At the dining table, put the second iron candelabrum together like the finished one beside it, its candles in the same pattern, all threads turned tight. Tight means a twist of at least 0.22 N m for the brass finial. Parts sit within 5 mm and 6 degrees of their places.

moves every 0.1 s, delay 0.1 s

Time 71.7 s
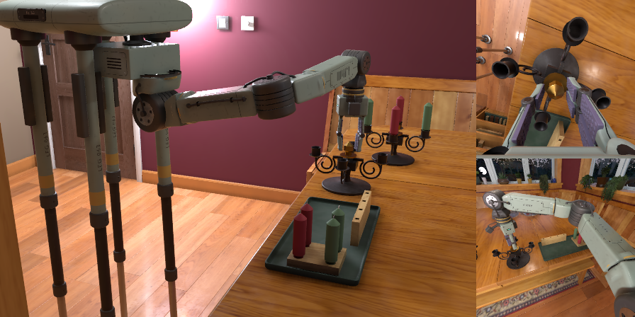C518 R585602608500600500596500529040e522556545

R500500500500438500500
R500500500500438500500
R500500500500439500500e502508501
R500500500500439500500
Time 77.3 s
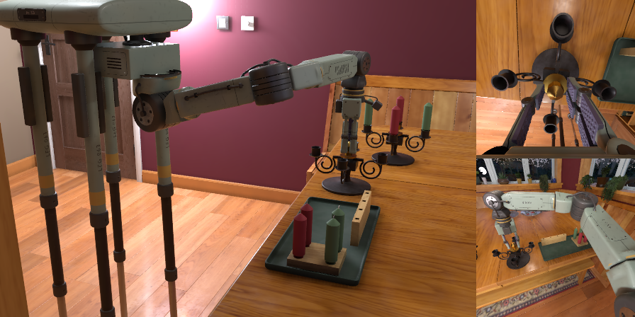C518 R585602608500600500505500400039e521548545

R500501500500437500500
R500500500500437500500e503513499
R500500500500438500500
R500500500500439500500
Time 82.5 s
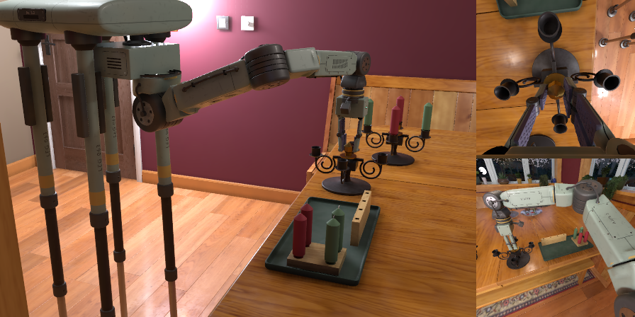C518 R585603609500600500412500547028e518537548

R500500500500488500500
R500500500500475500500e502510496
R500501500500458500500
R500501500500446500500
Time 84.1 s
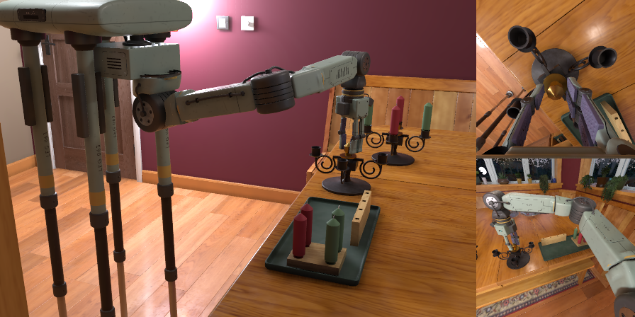C518 R585603609500600500574500433040e522553545

R500500500500439500500
R500500500500438500500
R500500500500439500500
R500501500499437500500
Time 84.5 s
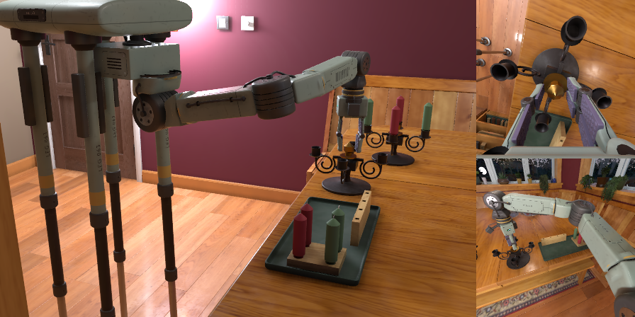C518 R585603608500600500599500514040e522555544

R500500500499437500500
R500500500500438500500
R500500500500439500500
R500500499500439500500
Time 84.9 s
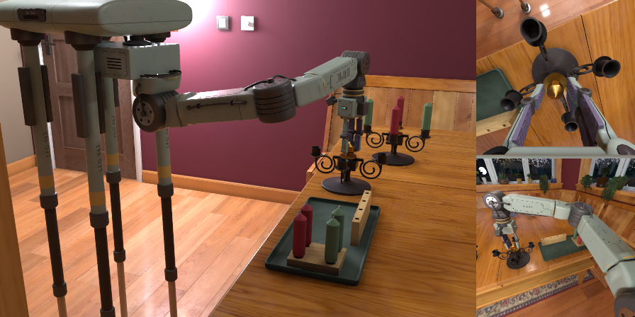C518 R585603609500600500551500586040e523557545

R500500500500438500500
R500500500500440500500e502508501
R500500500500451500500
R500500500499465500481
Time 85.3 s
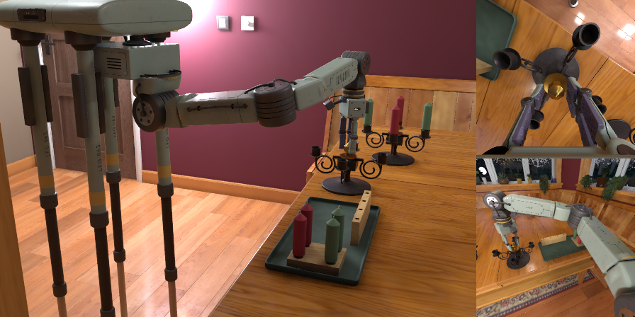C518 R585603609500600500467500595040e523560545

R500500500499481500500
R500500500500494500500
R500500500500510500500
R500500500500525500500
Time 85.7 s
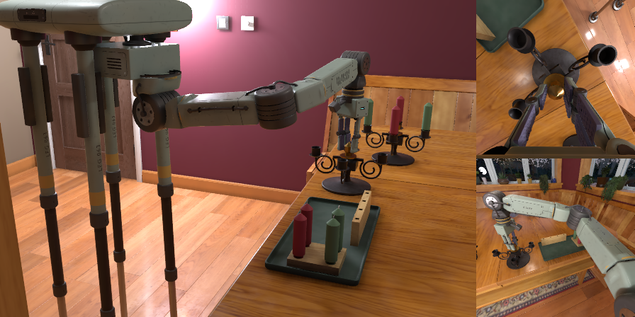C518 R585603609500600500447500585029e523560545

R500500500500542500500
R501500500500555500500
R501500500500561500490
R501500500500562500500
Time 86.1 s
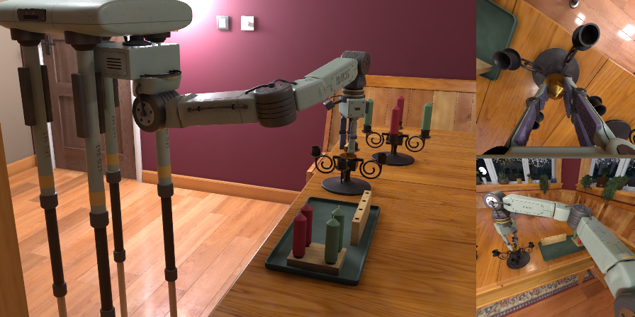C518 R585603609500600500508500600029e523558545

R501500500500562499500
R501500500500562499500e499497499
R501500500500563499500
R501500500500563500500
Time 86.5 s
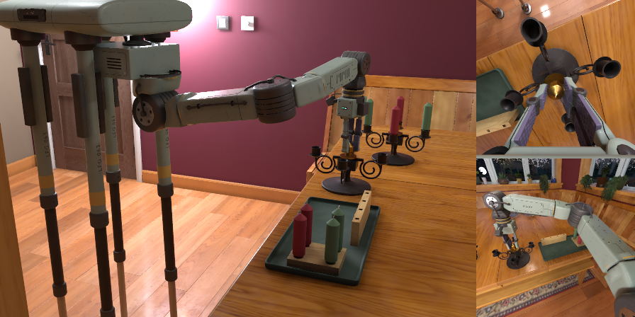C518 R585603609500600500583500556028e523557545

R501500500500562500500
R501500499500563500500
R501500499500563500500
R501500499500562500500
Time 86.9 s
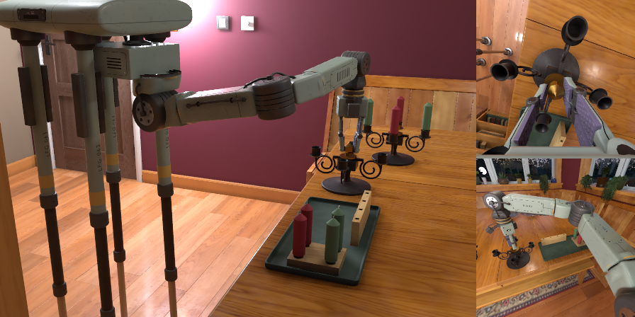C518 R585603609500600500596500471028e522554545

R501500500500563500500
R501500500500561500500
R500500499500562500500e499494501
R500500499500562500500
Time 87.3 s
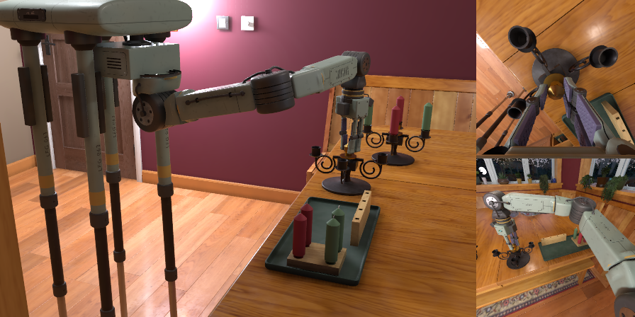C518 R585603609500600500538500408028e521550545

R500500499500563500500
R500500499500563500500
R500500500500562500500
R500500500500563500500
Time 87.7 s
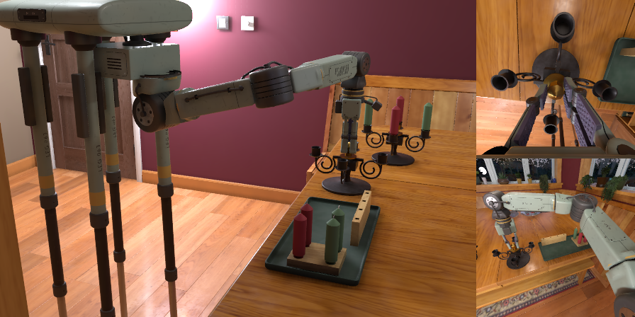C518 R585603609500600500452500412028e520546545

R500500500500562500500
R500500499500562500500
R500500499500562500500
R500500500500560500500e498491502
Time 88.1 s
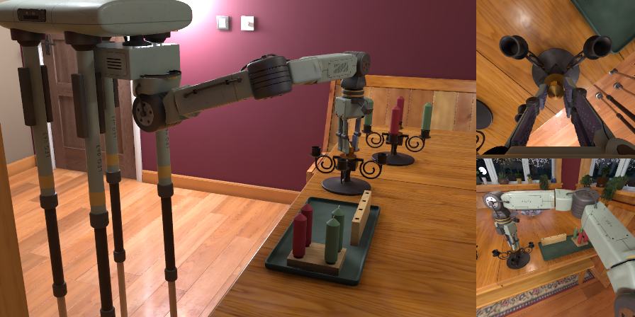C518 R585603609500600500402500482028e519541547

R500500500500549500500
R500500500500536500500
R500500500500520500500
hold
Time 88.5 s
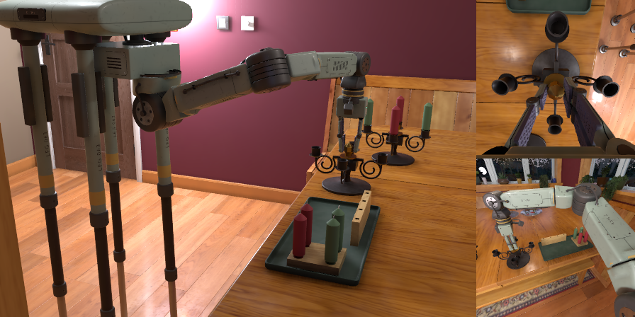C518 R585603609500600500410500544028e518539547

hold
hold
R500500500500500500511
R500500500500499500500
